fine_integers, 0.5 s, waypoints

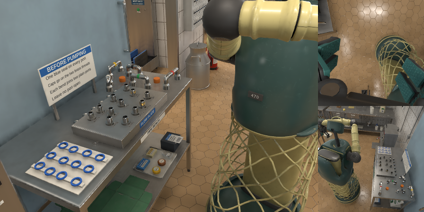R 283 457 325, 0 0 -100, 0 -100 0, 112. Base. Camera 1074 392 750, -59 -63 -51, -70 71 -6
28312,45714,32531,31416,0,15,11190,0,0,0

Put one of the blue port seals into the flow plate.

28285,45764,32492,31415,0,-1,11194,14326,-258,-400
